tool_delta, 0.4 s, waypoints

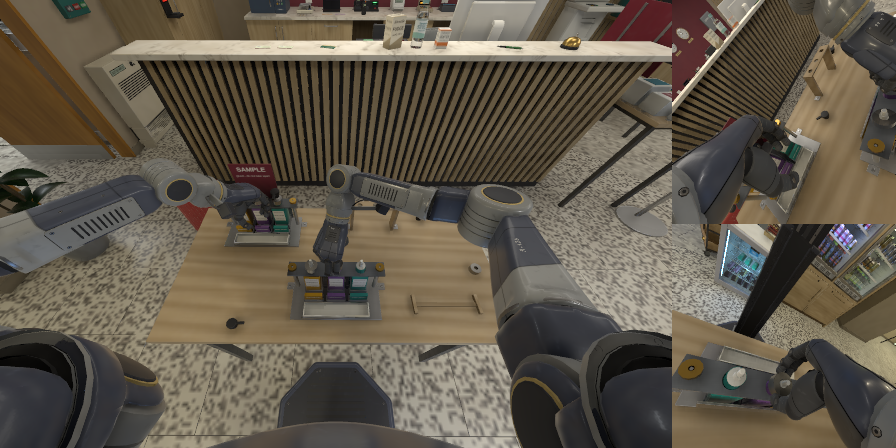R 3 559 295, 2 100 0, -32 1 -95, 29, tips 14 23 124, 24 66 125, 7 67 125, -10 43 56, -22 42 51. L -218 476 389, 0 100 0, -57 0 -82, 41, tips 15 -19 124, 24 -75 126, 6 -75 126, -10 -40 66, -21 -39 59. Base. Head 0 52. Camera 719, 0 79 61, 100 0 0

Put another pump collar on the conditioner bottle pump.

R499497500499500534485t502517496i499492498m500493498r500500500l501499500 L500500500500500500501t501501500i500500500m500500500r500499499l500500500 B500500500
